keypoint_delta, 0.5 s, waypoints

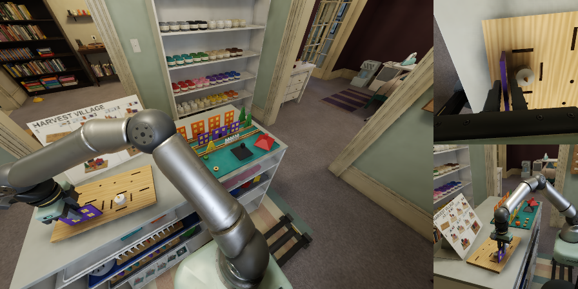R -486 524 200, 0 100 0, -42 0 91, 15. Base. Head -29 44. Camera 599, 0 69 72, 100 0 0

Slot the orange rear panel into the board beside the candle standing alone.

R510435511500501500500501500
